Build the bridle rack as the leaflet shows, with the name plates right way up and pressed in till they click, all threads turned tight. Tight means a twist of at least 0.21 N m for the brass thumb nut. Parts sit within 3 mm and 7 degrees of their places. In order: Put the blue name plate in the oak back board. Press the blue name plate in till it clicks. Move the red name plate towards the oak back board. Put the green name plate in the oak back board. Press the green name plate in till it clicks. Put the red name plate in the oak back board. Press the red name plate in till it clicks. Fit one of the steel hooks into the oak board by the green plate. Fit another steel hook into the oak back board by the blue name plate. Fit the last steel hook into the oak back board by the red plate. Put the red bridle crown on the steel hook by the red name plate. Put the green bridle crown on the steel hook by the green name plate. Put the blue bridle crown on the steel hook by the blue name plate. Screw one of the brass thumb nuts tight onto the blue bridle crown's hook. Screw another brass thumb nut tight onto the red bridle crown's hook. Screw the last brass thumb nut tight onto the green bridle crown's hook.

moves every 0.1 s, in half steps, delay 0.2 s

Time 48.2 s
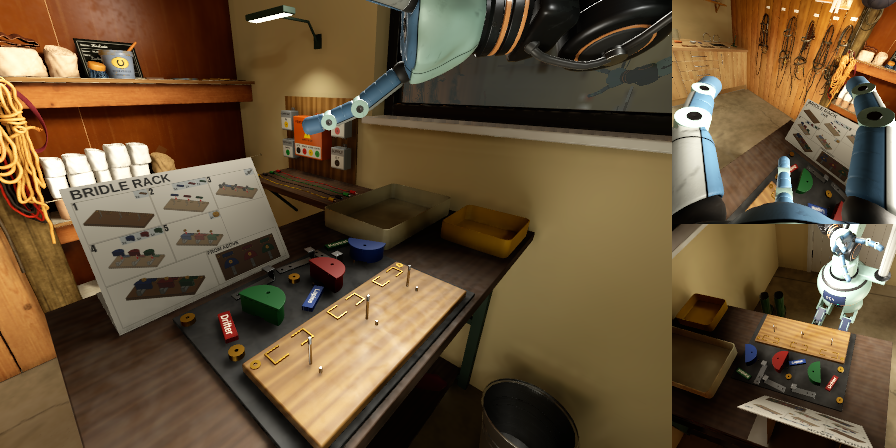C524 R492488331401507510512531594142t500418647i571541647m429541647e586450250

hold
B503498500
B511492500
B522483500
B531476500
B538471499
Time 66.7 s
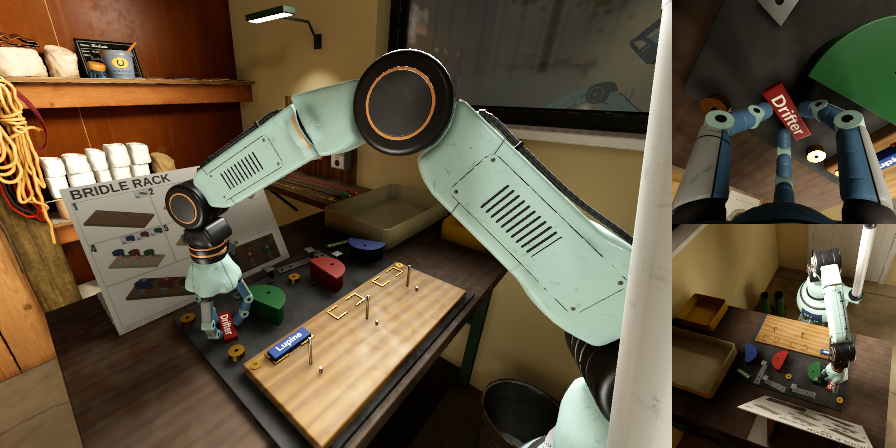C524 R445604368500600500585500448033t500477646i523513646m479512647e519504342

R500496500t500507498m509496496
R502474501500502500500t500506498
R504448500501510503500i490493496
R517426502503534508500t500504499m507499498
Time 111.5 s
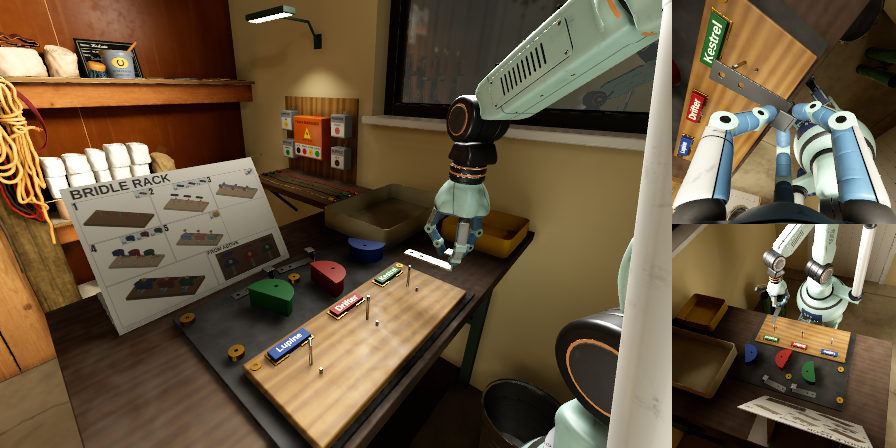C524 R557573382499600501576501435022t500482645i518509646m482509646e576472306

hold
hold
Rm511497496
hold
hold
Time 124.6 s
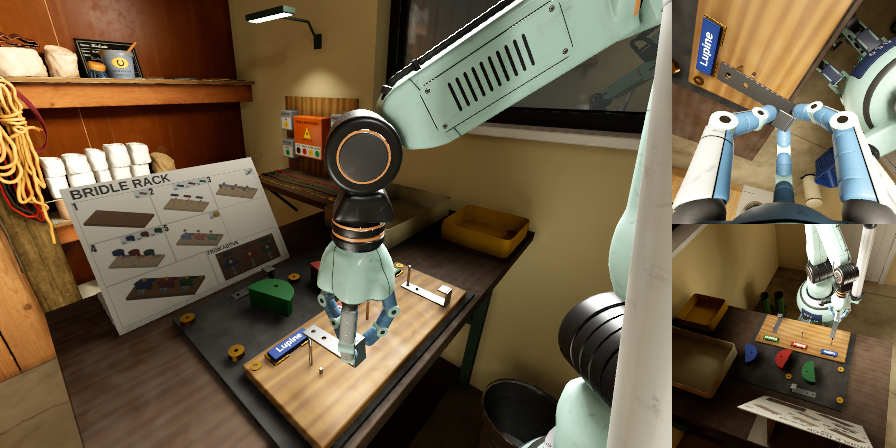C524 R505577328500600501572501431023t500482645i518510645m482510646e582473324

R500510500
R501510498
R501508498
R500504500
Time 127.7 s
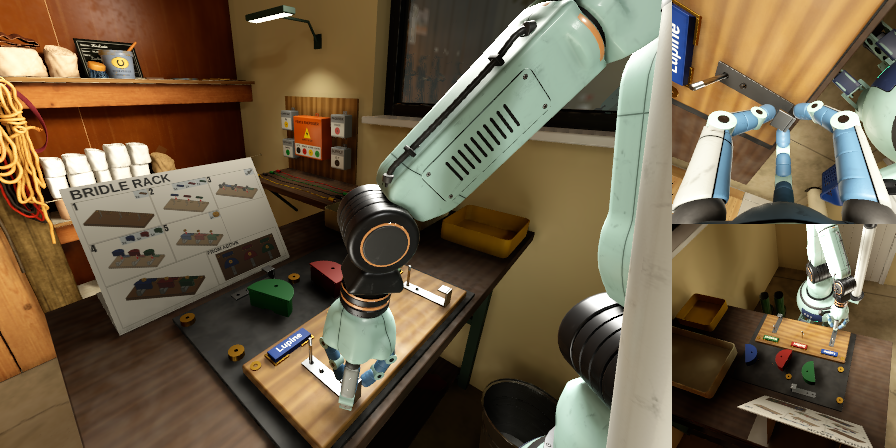C524 R505595327493600506572509432026t500480645i519510645m481510646e573473325

Rt500497501m498502501
Rt500497501i501501501
Rt500497501i501501501
Rt500498501i501501501m499501500
Rt500498501m499501500
Ri501501500
hold
R500486500
R500462500500502500500
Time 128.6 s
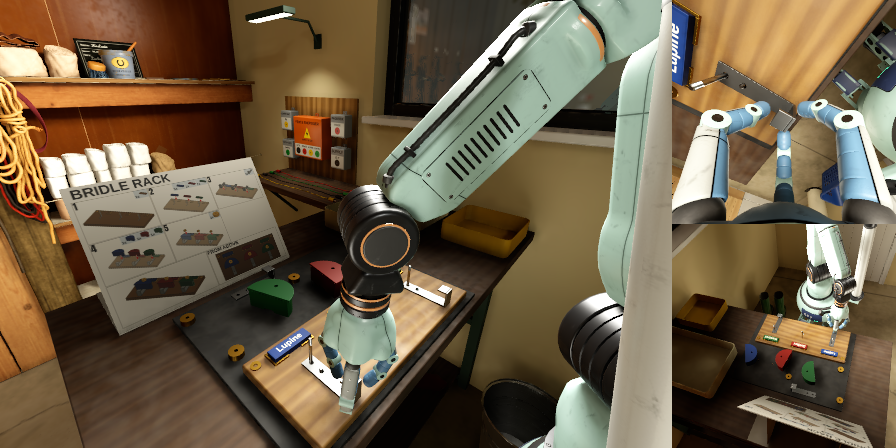C524 R505595327493600506572509432036t500473647i523513646m477513647e573473325

R493448514498524504500
R480450537495560506500
R469462554494588508500
R467476559492598512500
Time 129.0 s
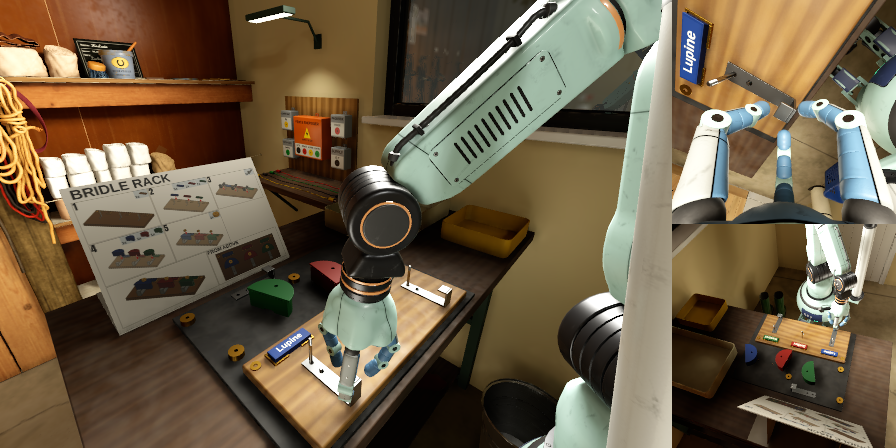C524 R505588328492599506567510427037t500473647i523514646m477513647e578473324

R467486559493602514500
R467492559494600517500
R466496561492600521500
R467498559490600524500
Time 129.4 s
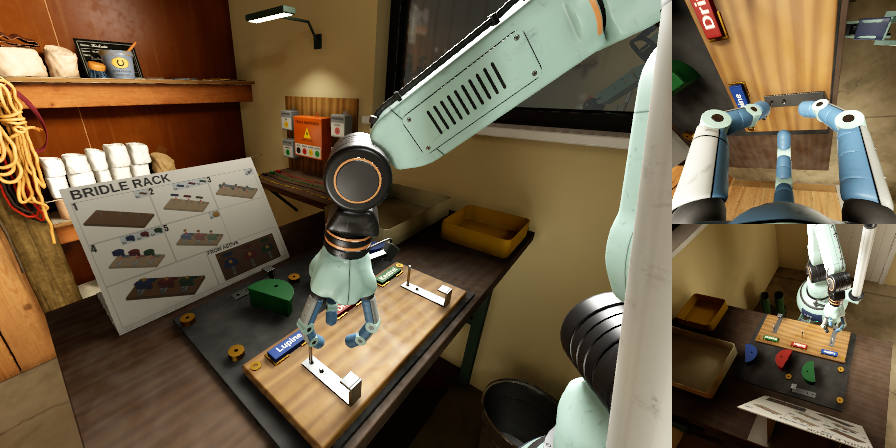C524 R498582341489599507503507400037t500473647i523514646m477513647e577473324

R468500560490600526500
R467500559487598527500
R467500559487596527500
R469502558484596528500
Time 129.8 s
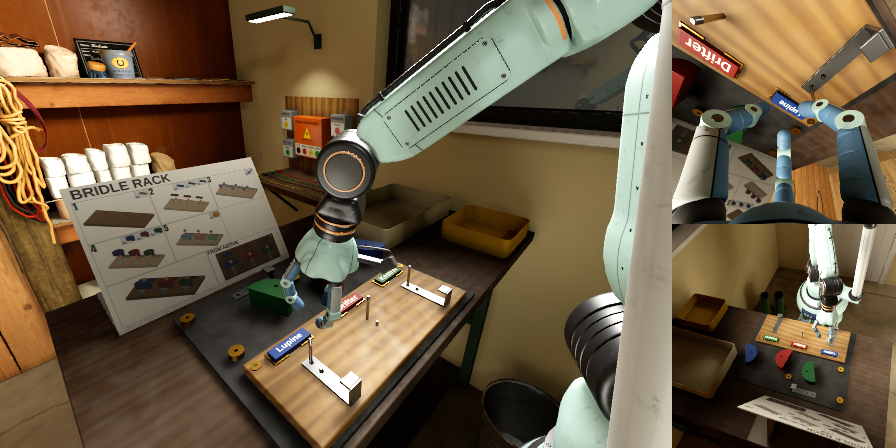C524 R490582354479597512434495425037t500473647i523514646m477513647e573473324

R467502559480598528500
R467504559477598524500
R466504561473598518500
R466506561471596515500
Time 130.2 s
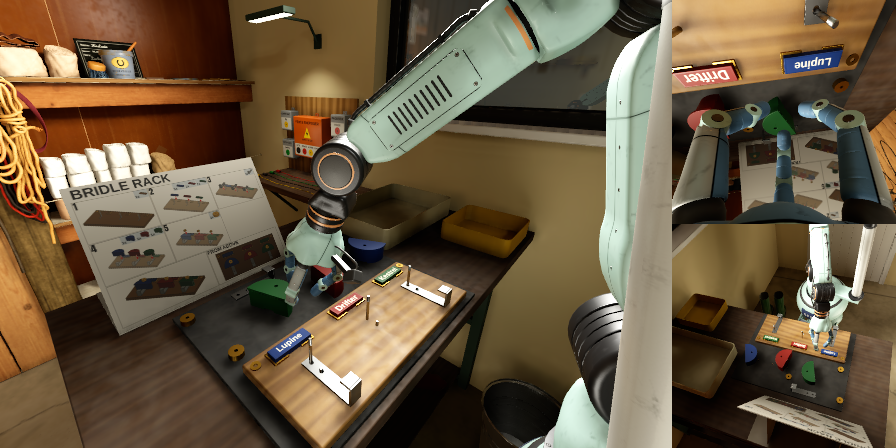C524 R483582367470594518405472489037t500473647i523514646m477513647e568474327

R466506561471596510500
R464506560470596507500
R464506560469598505500
R466506561470598501500
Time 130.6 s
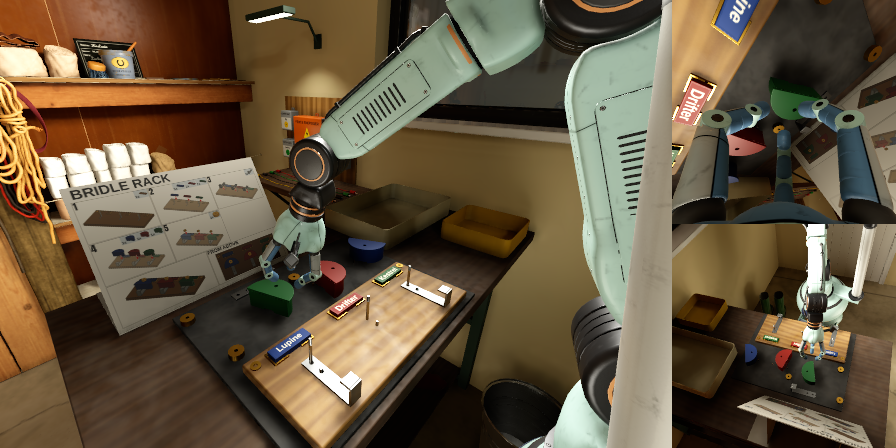C524 R475583380474595518427468560037t500473647i523514646m477513647e557478333

R463506562472600498500
R464508560474598494500
R464508560478600491500
R464508560480600490500
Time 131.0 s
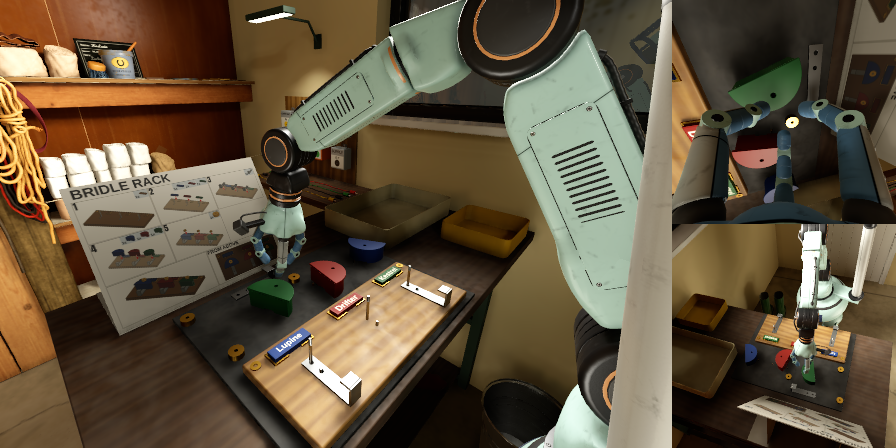C524 R468584393485598512488487598037t500473647i523514646m477513647e544486343

R467508558485592490500
R473506547490578493500
R482506531495554496500
R491508514499524497500
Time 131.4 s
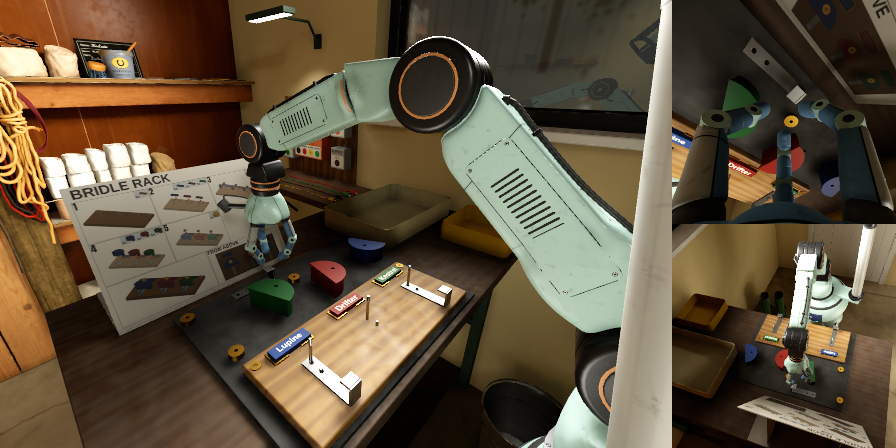C524 R461586406497600502556500583037t500473647i523514646m477513647e530501354

R496508503
hold
R500502500
R500502500
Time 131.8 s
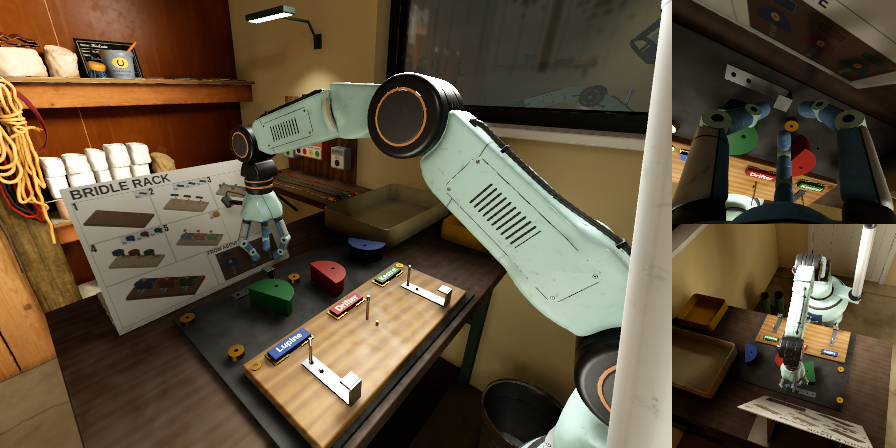C524 R459588410500600500575500566037t500473647i523514646m477513647e526508358

hold
hold
hold
R500514500
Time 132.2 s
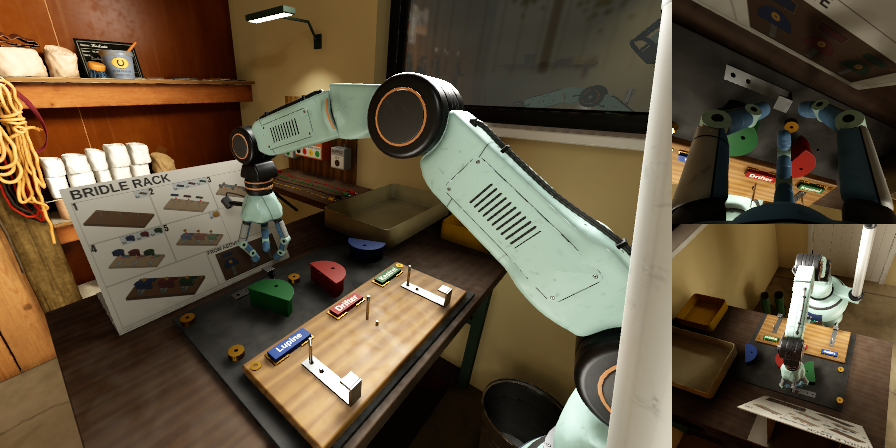C524 R459588410500600500575500566037t500473647i523514646m477513647e526508358

R500530500
R500538500
R500538500
R502534501
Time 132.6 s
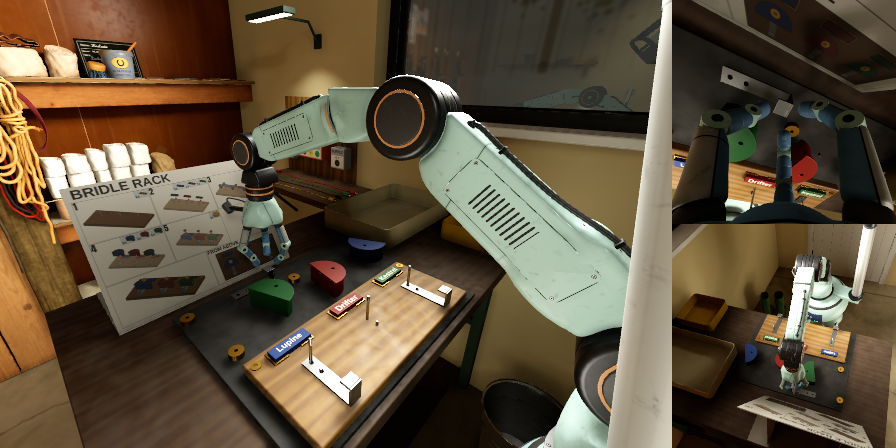C524 R459592410500600500575500566037t500473647i523514646m477513647e525508358

R500526500
R500516500
hold
hold
